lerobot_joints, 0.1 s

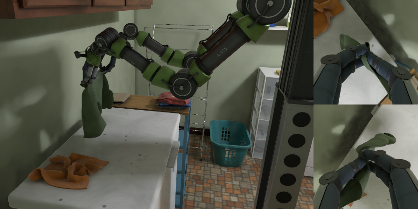R joints -9 37 84 20 -66 142, 778 -89 1173, 37 0 -93, -69 -67 -28, 0, tips 0 -7 146, 12 4 146, -12 6 148. L joints -6 36 86 24 -68 137, 777 117 1174, 39 0 -92, 66 -69 28, 0, tips 0 5 146, 12 -6 148, -12 -7 147. Torso joints 758. Base. Camera 238 1150 1496, 19 -91 -36, -98 -21 2
{"right_j1.pos": -8.6, "right_j2.pos": 36.5, "right_j3.pos": 84.2, "right_j4.pos": 20.2, "right_j5.pos": -66.1, "right_j6.pos": 142.1, "right_grip.pos": 0, "right_thumb_x.pos": 0.0, "right_thumb_y.pos": -6.8, "right_thumb_z.pos": 146.0, "right_index_x.pos": 11.5, "right_index_y.pos": 4.1, "right_index_z.pos": 146.3, "right_middle_x.pos": -11.5, "right_middle_y.pos": 5.6, "right_middle_z.pos": 147.7, "left_j1.pos": -5.6, "left_j2.pos": 35.5, "left_j3.pos": 85.8, "left_j4.pos": 23.7, "left_j5.pos": -67.6, "left_j6.pos": 137.5, "left_grip.pos": 0, "left_thumb_x.pos": 0.0, "left_thumb_y.pos": 5.4, "left_thumb_z.pos": 146.0, "left_index_x.pos": 11.5, "left_index_y.pos": -6.0, "left_index_z.pos": 147.6, "left_middle_x.pos": -11.5, "left_middle_y.pos": -6.6, "left_middle_z.pos": 147.4, "t1.pos": 757.8, "forward.pos": 0.0, "left.pos": 0.0, "turn_left.pos": 0.0}

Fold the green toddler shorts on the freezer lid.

{"right_j1.pos": -8.7, "right_j2.pos": 34.0, "right_j3.pos": 82.8, "right_j4.pos": 21.0, "right_j5.pos": -61.5, "right_j6.pos": 140.2, "right_grip.pos": 0, "right_thumb_x.pos": 0.0, "right_thumb_y.pos": 16.8, "right_thumb_z.pos": 132.5, "right_index_x.pos": 11.5, "right_index_y.pos": -12.5, "right_index_z.pos": 137.5, "right_middle_x.pos": -11.5, "right_middle_y.pos": -14.2, "right_middle_z.pos": 137.5, "left_j1.pos": -5.7, "left_j2.pos": 33.0, "left_j3.pos": 84.4, "left_j4.pos": 24.4, "left_j5.pos": -63.1, "left_j6.pos": 135.2, "left_grip.pos": 0, "left_thumb_x.pos": 0.0, "left_thumb_y.pos": -18.8, "left_thumb_z.pos": 132.0, "left_index_x.pos": 11.5, "left_index_y.pos": 13.2, "left_index_z.pos": 137.5, "left_middle_x.pos": -11.5, "left_middle_y.pos": 13.1, "left_middle_z.pos": 137.6, "t1.pos": 757.8, "forward.pos": 0.0, "left.pos": -0.1, "turn_left.pos": 0.0}
